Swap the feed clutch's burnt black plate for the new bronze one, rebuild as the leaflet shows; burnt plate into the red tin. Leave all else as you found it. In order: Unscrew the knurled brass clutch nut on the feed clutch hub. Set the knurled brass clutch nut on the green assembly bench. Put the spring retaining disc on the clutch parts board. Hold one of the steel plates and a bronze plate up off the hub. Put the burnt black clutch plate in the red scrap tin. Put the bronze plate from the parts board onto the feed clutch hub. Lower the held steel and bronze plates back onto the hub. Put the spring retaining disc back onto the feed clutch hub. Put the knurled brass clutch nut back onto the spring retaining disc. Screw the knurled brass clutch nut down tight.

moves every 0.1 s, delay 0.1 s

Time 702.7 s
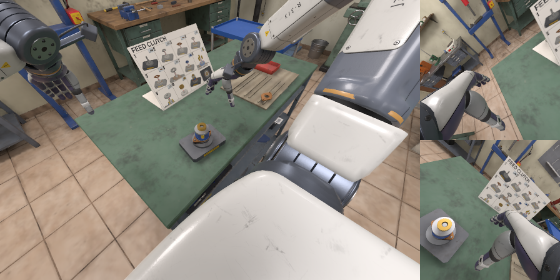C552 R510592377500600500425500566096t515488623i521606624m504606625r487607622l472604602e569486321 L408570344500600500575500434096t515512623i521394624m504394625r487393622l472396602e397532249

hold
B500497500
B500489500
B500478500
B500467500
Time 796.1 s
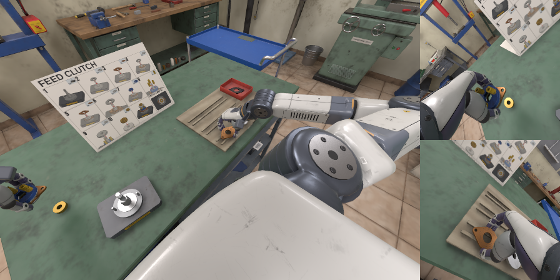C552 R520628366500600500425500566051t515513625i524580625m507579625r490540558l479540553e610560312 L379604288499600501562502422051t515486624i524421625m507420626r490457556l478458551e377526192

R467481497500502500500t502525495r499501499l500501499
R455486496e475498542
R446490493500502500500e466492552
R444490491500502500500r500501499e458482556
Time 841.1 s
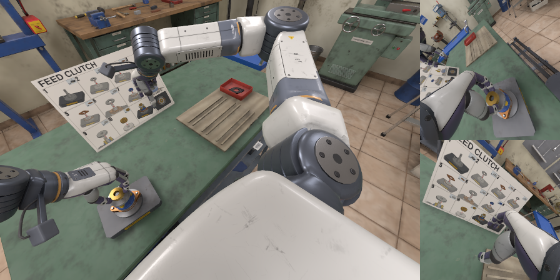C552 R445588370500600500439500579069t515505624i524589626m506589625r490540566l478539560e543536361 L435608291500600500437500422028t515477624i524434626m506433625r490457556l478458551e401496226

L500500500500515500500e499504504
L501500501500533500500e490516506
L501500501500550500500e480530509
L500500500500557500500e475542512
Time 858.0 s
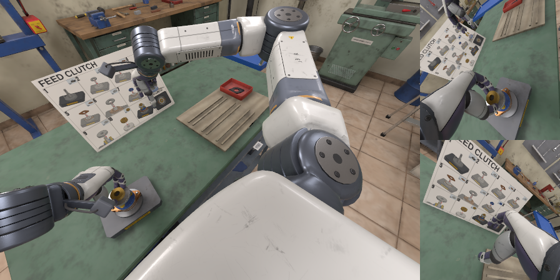C552 R445588370500600500439500579069t515505624i524589626m506589625r490540566l478539560e544536361 L435608291499600499493499400028t515475624i524432625m506432625r490457556l478458551e384518216

L503501500500528499500e537451522
L502501501500516500500e539458525
L501500501501509500500
L501499502501507500500e523482515
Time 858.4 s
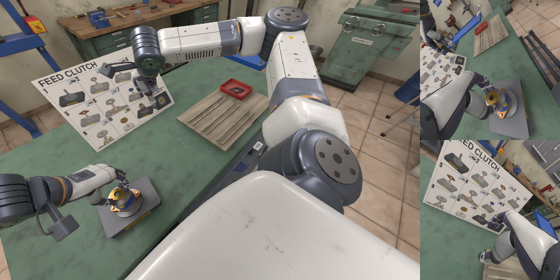C552 R445588370500600500439500579069t515505624i524589626m506589625r490540566l478539560e544536361 L435608291500600500455500411028t515475624i524432625m506432625r490457556l478458551e396500221

L501500502500507500500e512492509
L501500501499507500500
L502500501499507500500e500501502
L502500500500507500500
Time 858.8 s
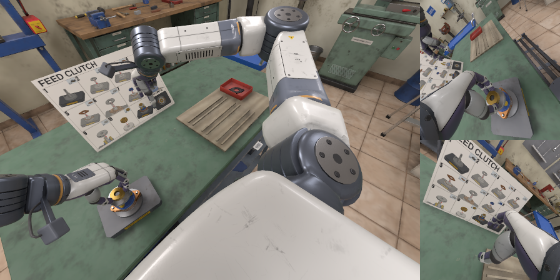C552 R445588370500600500439500579069t515505624i524589626m506589625r490540566l478539560e544536361 L435608292500600500447500415028t516475624i524432625m506432625r490457556l478458551e402495226

L501500500500507499500
L501501500500507500500
L501500500500507500500
L501500500500507500500t500478493e498503501
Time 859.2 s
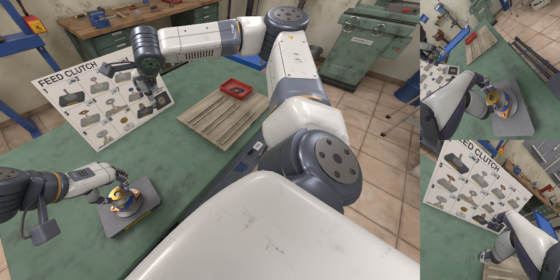C552 R445588370500600500439500579069t515505624i524589626m506589625r490540566l478539560e544536361 L435608291500600500439500421028t516475624i524432625m506432625r490457556l478458551e402496226

L501501500500506500500
L501500500500515500500
L502500501500530500500e492513507
L502500501500541499500e483525507
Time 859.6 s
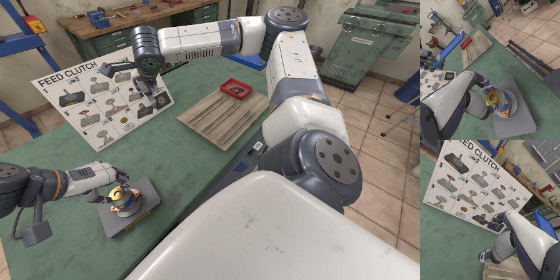C552 R445588370500600500439500579069t515505624i524589626m506589625r490540566l478539560e544536361 L435608291500600500429500430028t515475624i524432625m506432625r490457556l478458551e401497227

L501500500499545499500e478534508
L501500500499544500500e479538509
L501500500500539501500e483537510
L501500500500533500500e489532512
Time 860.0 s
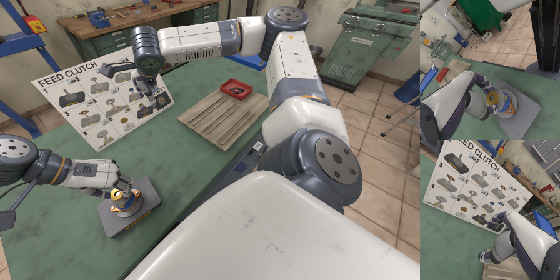C552 R445588370500600500439500579069t515505624i524589626m506589625r490540566l478539560e544536361 L436608291500600500402500482028t515476624i524433625m506433625r490457556l478458551e394509230

L501500500500527500500e493527511
L501500500500519500500e495521508
L501500500500509500500
hold
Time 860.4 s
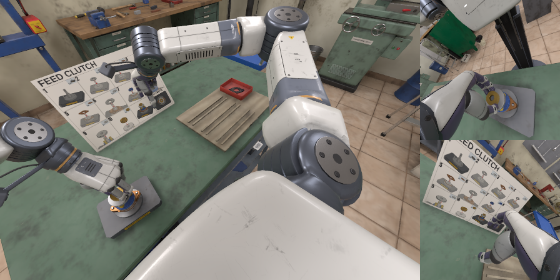C552 R445588370500600500439500579069t515505624i524589626m506589625r490540566l478539560e544536361 L435608291500600500402500521028t515476624i524432625m506432625r490457556l478458551e390520234

L501500500500501500500
hold
hold
L501500500500487500500t500483496i499507498m500506498
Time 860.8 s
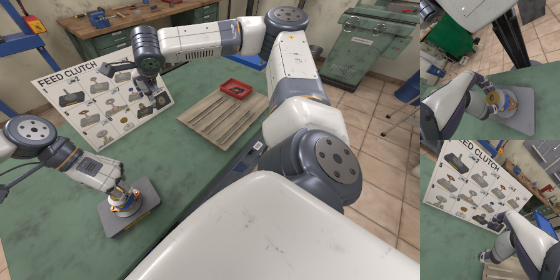C552 R445588370500600500439500579069t515505624i524589626m506589625r490540566l478539560e544536361 L435608291500600500403500524028t515475624i524432625m506432625r490457556l478458551e390521234

L501500500500473500500t500494499i500502499m500502499
L500500500500459500500t500501500i500499500m500499500
L500500500500449500500t501503500i500496500m500497500
L500500500500444500500t501504500i500495500m500495500
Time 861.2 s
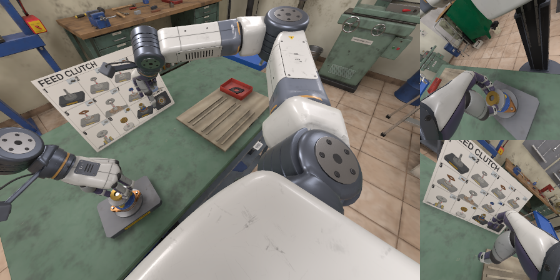C552 R445588370500600500439500579069t515505624i524589626m506589625r490540566l478539560e544536361 L435608292500600499402499482032t514478624i525431625m506431625r490457556l478458551e388518228

L501500500501444500500t501504500i499494500m500494500r500502504l500500503
L501499501501443500500i499496500m500496500r500501503l500501503
L501499500501445500500t500501500r500502507l501502506
L499499500501450501500r500501504l500501503e544463519
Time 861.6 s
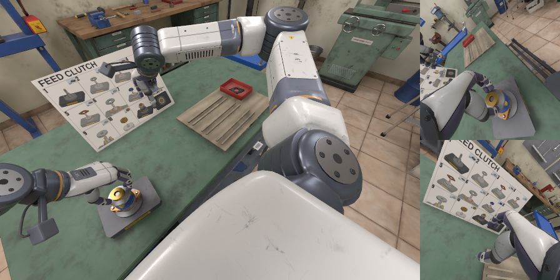C552 R445588370500600500439500579069t515505624i524589626m506589625r490540566l478539560e544536361 L436608292501600500444500417042t515482624i524425625m506425625r490458559l478459554e395502223

L498500500500456501500r500500504l500500503
L498501500499459501500r500500502l500500502
L499501500500457501500r500500502e539486526
L500500500500453501500t500495500i500504500m500504500r500501502l501501502e531494524
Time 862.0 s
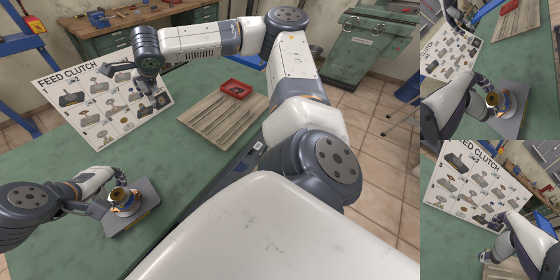C552 R445588370500600500439500579069t515505624i524589626m506589625r490540566l478539560e544536361 L435608292501600500504500400042t515482624i523425625m506425625r490459564l478460558e412490231

L501500500500455501500e515503520
L501501499500462500500t500495500i500504500m500504500e500511515
L500501499499477500500t500501500i500504500m500504500e495510509
Li500504500m500504500
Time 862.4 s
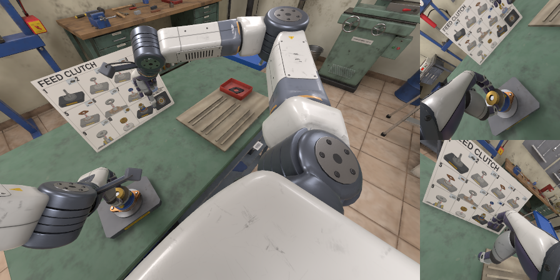C552 R445588370500600500439500579069t515505624i524589626m506589625r490540566l478539560e543536361 L435608291500600500558500419033t515477624i523429625m506429625r490460566l479461559e418490238

Li500502500m500499500
Lt501493499m500501500
Lt501486498i499504499m500504499r500500497l500500498
Lt501484497i499506498m500506498l501500497
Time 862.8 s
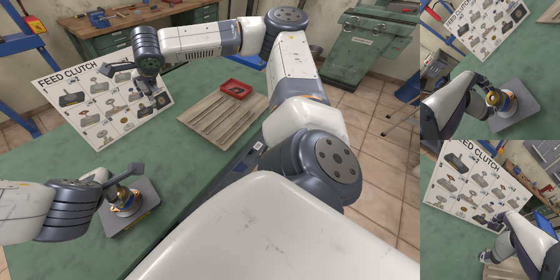C552 R445588370500600500439500579069t515505624i524589626m506589625r490540566l478539560e543536361 L435608291500600499561500421031t515477624i524430625m506430625r490460566l479461559e418491239

L500500501500501500500t501485496i499508498m500507497r500500497
L500500501500507500500t501483495i499509498m500508497r500500497l501499497e488505495
L500500501500515500500t501482495i499509498e473511487
L500500500500526500500t502480494m500508497r500500497l500500498e458518476
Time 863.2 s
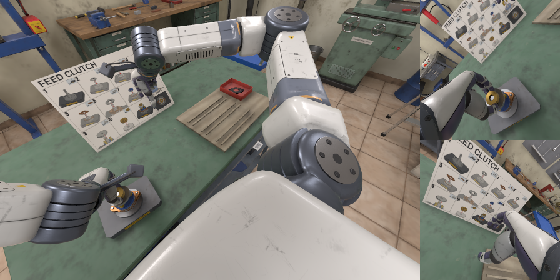C552 R445588370500600500439500579069t515505624i524589626m506589625r490540566l478539560e543536361 L435608291500600499553500415029t515475624i523431625m506431624r490460561l479460555e413493237

L500500500500534500500i499510497m500509497r500499497l500500498e451524467
L500500501500541499500t502480494l500500498e454525462
L500500501501543499500t501480494r500499498l500499498
L501500500501535500500
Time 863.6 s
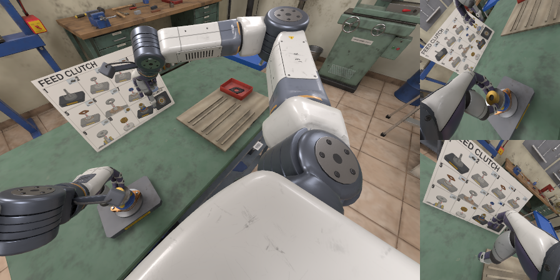C552 R445588370500600500439500579069t515505624i524589626m506589625r490540566l478539560e544536362 L435608292500600500502500400028t517475624i523431625m506432624r490459558l479460553e397501224

L501499500500524500500
L501499501500518500500t499480494r500499499l500499499
L501500501500516500500
L501500500500515500500
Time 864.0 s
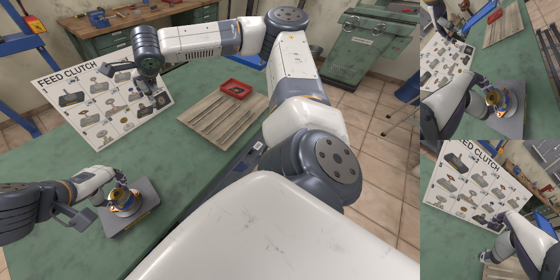C552 R445588370500600500439500579069t515505624i524589626m506589625r490540566l478539560e544536361 L435608291499600500475500403029t517476624i523431625m506432624r490458557l478459552e397499222

L501500500500515499500t498479494m500507497r500499499
L501500500500516499500
L501500500500496500500
hold
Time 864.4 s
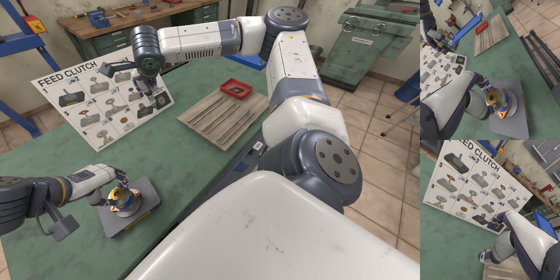C552 R445588370500600500439500579069t515505624i524589626m506589625r490540566l478539560e544536361 L435608291500600500457500410028t517475624i523431625m506432624r490457556l478459551e399497224

hold
L500500501
hold
Lt501473491i499513497m500512496
L500500501500502501500t501471490m500513496
L500500501500505501500i499514496
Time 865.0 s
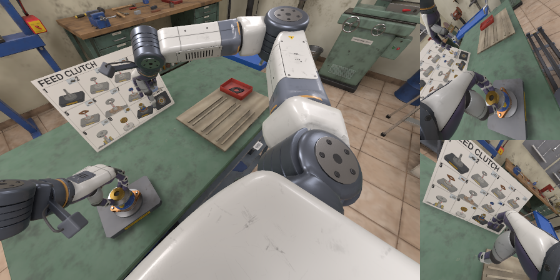C552 R445588370500600500439500579069t515505624i524589626m506589625r490540566l478539560e544536361 L435608291500600500466500406028t514475624i524432625m506432624r490457556l478459551e398498223

L500500501500508500500t501470489
L500500500500510500500
L500500500500513500500
L500500500500513500500
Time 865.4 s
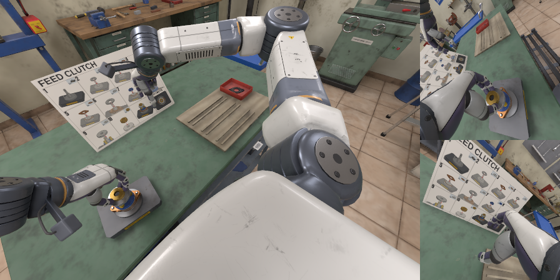C552 R445588370500600500439500579069t515505624i524589626m506589625r490540566l478539560e544536361 L435608291499600500457500410028t515475624i524432625m506432625r490457556l478459551e400497224

L501500501500510500500
L501500500500507500500
L501500500500506500500
L501500501500506500500
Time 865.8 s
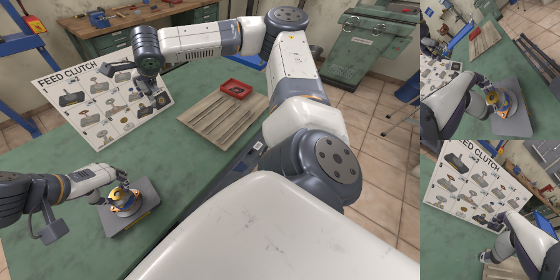C552 R445588370500600500439500579069t515505624i524589626m506589625r490540566l478539560e544536361 L435608291499600500445500416028t516475624i524432625m506432625r490457556l478459551e401496225

L501500501500506500500e500501502
L501500500500505500500
L501500500499505500500
L501500500499506500500e499502501
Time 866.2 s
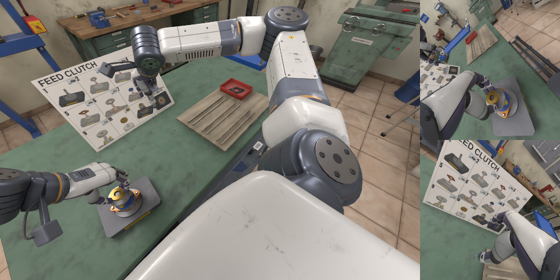C552 R445588370500600500439500579069t515505624i524589626m506589625r490540566l478539560e544536361 L435608292499600501439500420028t517475624i524432625m506432625r490457556l478459551e401496226

L501500500500506500500
L500500500500505500500
L500500500500505500500
L501500500500507500500t497471489i497514496m500512495
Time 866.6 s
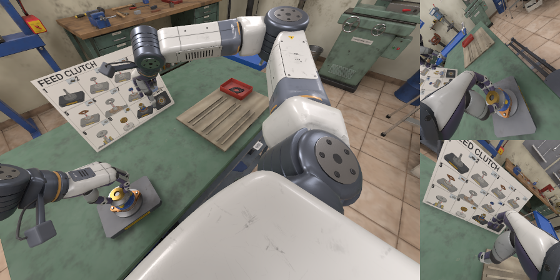C552 R445588370500600500439500579069t515505624i524589626m506589625r490540566l478539560e544536361 L435608291499600500434499425027t517475624i525432625m506432625r490457556l478459551e401497226

L501500500500511500500
L501500501500514500500
L501500501500515500500e495508503
L501500500500516500500
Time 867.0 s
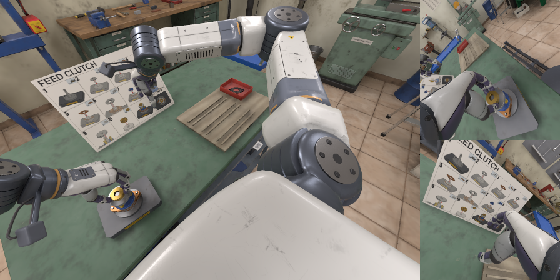C552 R445588370500600500439500579069t515505624i524589626m506589625r490540566l478539560e544536361 L435608291499600500425499434028t517475624i524431625m505433624r490457556l478459551e401498227

L501500500499516499500e491511501
L501500500499516500500e491512502
L501500499500516500500t496471490
L501500499500514500500e491512501
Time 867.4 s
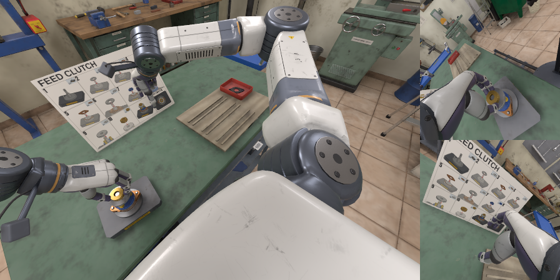C552 R445588370500600500439500579069t515505624i524589626m506589625r490540566l478539560e544536361 L435608292499600500413499451027t517474624i524431625m505433624r490457556l478459551e398502228

L501500500500510500500
L501500500500507500500
L501500499500506500500t494471489e497506501
L501500499500506500500
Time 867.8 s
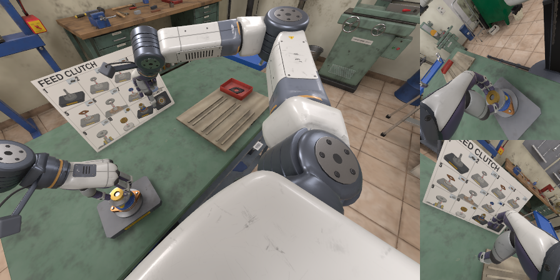C552 R445588370500600500439500579069t515505624i524589626m506589625r490540566l478539560e544536361 L435608292499600500407499464027t517474624i523431625m505433624r490457556l478459551e396505228

L501500499500506500500
L501500500500506500500
L500500500500499500500
hold
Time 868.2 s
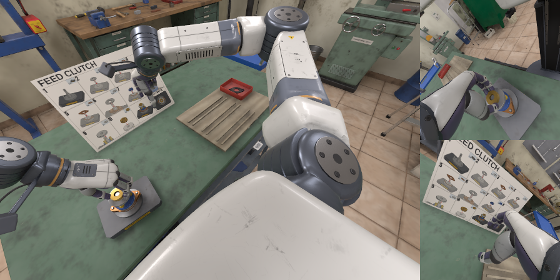C552 R445588370500600500439500579069t515505624i524589626m506589625r490540566l478539560e544536361 L435608292499600501404499471027t517474624i523431625m505433624r490457556l478459551e395507229

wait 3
Lt496477492i499512497m501509497
Lt498491498i500505499m500504499
Lt500501500i500499500m500499500
Lt500503500i500497500m500497500
